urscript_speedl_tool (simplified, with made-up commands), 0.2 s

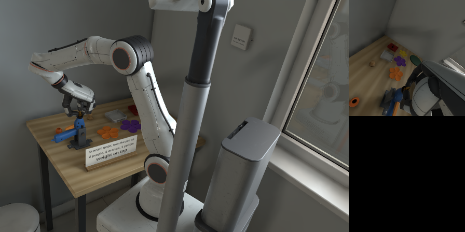R -302 706 1091, 1 100 1, 86 -1 51, 0, tips 25 51 154, 26 82 157, 9 64 89, -15 61 80, -31 59 73. Base. Camera 859, 8 50 86, 99 -16 0

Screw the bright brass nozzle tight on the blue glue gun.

speedl(in_tool([0.003, -0.001, 0.004, -0.01, -0.02, 0.68]), a=5)
rq_move(255)
set_thumb([0.000, 0.000, 0.000])
set_index([0.000, 0.000, 0.000])
set_middle([0.000, 0.000, 0.000])
set_ring([0.000, 0.000, 0.000])
set_little([0.000, 0.000, 0.000])
set_base([0.000, 0.000, 0.00])
